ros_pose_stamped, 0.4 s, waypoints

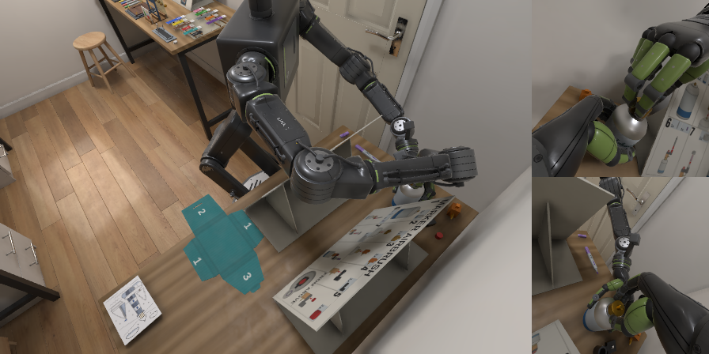R 515 -239 147, -2 0 -100, 6 100 0, 25, tips 16 25 125, 24 65 126, 7 66 125, -10 40 66, -21 39 59. L 516 -241 68, -30 -86 -42, -94 33 1, 59, tips 16 -10 124, 21 -83 125, 5 -85 125, -12 -84 121, -28 -80 109. Base. Camera 297 -790 825, -24 55 -80, 96 27 -9
right_pose: {position: {x: 0.5155, y: -0.2389, z: 0.1471}, orientation: {x: -0.028, y: -1.000, z: 0.000, w: 0.010}}
right_gripper: {position: 0.0254}
right_thumb: {thumb_x: 0.0155, thumb_y: 0.0254, thumb_z: 0.1246}
right_index: {index_x: 0.0242, index_y: 0.0653, index_z: 0.1256}
right_middle: {middle_x: 0.0065, middle_y: 0.0662, middle_z: 0.1252}
right_ring: {ring_x: -0.0097, ring_y: 0.0404, ring_z: 0.0657}
right_little: {little_x: -0.0211, little_y: 0.0389, little_z: 0.0593}
left_pose: {position: {x: 0.5158, y: -0.2411, z: 0.0681}, orientation: {x: 0.488, y: -0.686, z: 0.310, w: 0.442}}
left_gripper: {position: 0.0589}
left_thumb: {thumb_x: 0.0157, thumb_y: -0.0100, thumb_z: 0.1242}
left_index: {index_x: 0.0212, index_y: -0.0832, index_z: 0.1251}
left_middle: {middle_x: 0.0046, middle_y: -0.0846, middle_z: 0.1250}
left_ring: {ring_x: -0.0122, ring_y: -0.0843, ring_z: 0.1211}
left_little: {little_x: -0.0276, little_y: -0.0802, little_z: 0.1094}
base: {forward: 0.0000, left: 0.0000, turn_left: 0.000}

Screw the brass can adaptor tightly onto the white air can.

right_pose: {position: {x: 0.5158, y: -0.2408, z: 0.1467}, orientation: {x: -0.261, y: -0.965, z: -0.001, w: 0.008}}
right_gripper: {position: 0.0086}
right_thumb: {thumb_x: 0.0168, thumb_y: 0.0382, thumb_z: 0.1217}
right_index: {index_x: 0.0233, index_y: 0.0598, index_z: 0.1238}
right_middle: {middle_x: 0.0064, middle_y: 0.0615, middle_z: 0.1235}
right_ring: {ring_x: -0.0097, ring_y: 0.0404, ring_z: 0.0627}
right_little: {little_x: -0.0211, little_y: 0.0389, little_z: 0.0573}
left_pose: {position: {x: 0.5152, y: -0.2416, z: 0.0685}, orientation: {x: 0.488, y: -0.687, z: 0.309, w: 0.442}}
left_gripper: {position: 0.0439}
left_thumb: {thumb_x: 0.0172, thumb_y: -0.0320, thumb_z: 0.1212}
left_index: {index_x: 0.0208, index_y: -0.0720, index_z: 0.1241}
left_middle: {middle_x: 0.0041, middle_y: -0.0785, middle_z: 0.1243}
left_ring: {ring_x: -0.0115, ring_y: -0.0815, ring_z: 0.1207}
left_little: {little_x: -0.0276, little_y: -0.0805, little_z: 0.1094}
base: {forward: -0.0001, left: -0.0001, turn_left: 0.000}
